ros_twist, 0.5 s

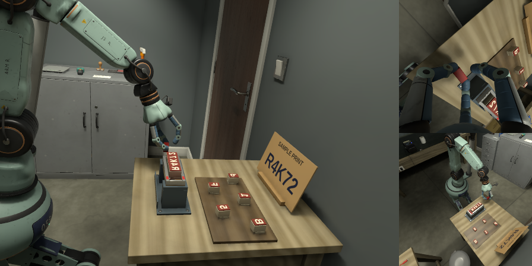R 415 72 90, 44 -1 -90, 42 -88 22, 30, tips 0 -25 146, 17 10 145, -21 13 146. Base. Camera 385 -788 458, 14 93 -35, 99 -10 12

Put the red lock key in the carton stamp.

twist: {linear: {x: 0.005, y: -0.082, z: 0.097}, angular: {x: 0.01, y: 0.00, z: -0.69}}
gripper: {position: 0.016}
thumb: {thumb_x: 0.000, thumb_y: 0.000, thumb_z: 0.000}
index: {index_x: 0.000, index_y: 0.000, index_z: 0.000}
middle: {middle_x: 0.000, middle_y: 0.000, middle_z: 0.000}
cmd_vel: {linear: {x: 0.000, y: 0.000}, angular: {z: 0.000}}
